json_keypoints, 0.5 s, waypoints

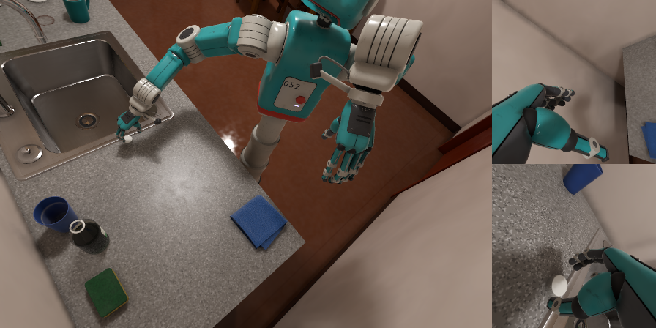R 178 -464 52, 0 0 -100, 74 -68 0, 43, tips 10 4 82, 16 58 83, 4 58 82, -7 27 44, -14 26 40. L 416 -28 488, 0 0 -100, -100 0 0, 63, tips 10 8 81, 14 -69 82, 3 -70 83, -8 -70 80, -19 -69 68. Camera 643 -200 787, -52 14 -85, -11 97 22
{"right": {"points": [178.0, -464.5, 172.5, 154.7, -443.0, 52.5, 201.3, -485.9, 52.4], "thumb": [9.8, 4.3, 82.1], "index": [15.5, 57.6, 82.6], "middle": [4.4, 57.6, 82.4], "ring": [-6.7, 26.7, 43.7], "little": [-14.1, 25.5, 39.6]}, "left": {"points": [416.6, -28.0, 608.1, 374.6, -27.6, 488.2, 458.0, -27.6, 487.9], "thumb": [9.9, 7.6, 81.3], "index": [13.9, -69.4, 82.1], "middle": [2.6, -69.7, 82.7], "ring": [-8.3, -70.2, 80.2], "little": [-18.6, -68.7, 67.6]}}

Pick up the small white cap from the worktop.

{"right": {"points": [173.8, -483.1, 171.5, 151.0, -461.2, 51.4, 197.1, -505.3, 51.6], "thumb": [9.9, 4.6, 82.1], "index": [15.4, 57.1, 82.6], "middle": [4.3, 57.0, 82.4], "ring": [-6.3, 26.5, 44.1], "little": [-13.8, 25.3, 38.9]}, "left": {"points": [416.4, -27.5, 608.3, 374.4, -27.2, 488.4, 457.8, -27.1, 488.2]}}
